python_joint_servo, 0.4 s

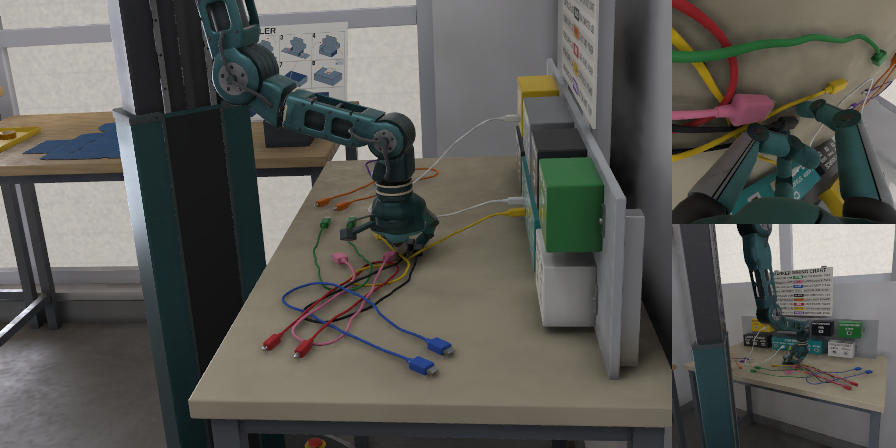R joints -39 3 73 0 -75 -98, 241 249 7, -47 44 -77, -56 52 64, 38, tips 0 30 106, 22 13 152, -23 13 152. Torso joints 834. Base. Camera 1424 -544 554, -83 46 -33, 51 86 -7
arm.servo_j([-0.676, 0.045, 1.270, 0.001, -1.313, -1.714])
arm.gripper.move(0.038)
arm.move_thumb(0.000, 0.030, 0.106)
arm.move_index(0.022, 0.013, 0.152)
arm.move_middle(-0.023, 0.013, 0.152)
torso.move(0.834)
base.move(0.000, 0.000, 0.000)

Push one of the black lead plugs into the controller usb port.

arm.servo_j([-0.671, 0.044, 1.271, -0.002, -1.314, -1.719])
arm.gripper.move(0.035)
arm.move_thumb(0.000, 0.029, 0.107)
arm.move_index(0.022, 0.013, 0.151)
arm.move_middle(-0.020, 0.011, 0.153)
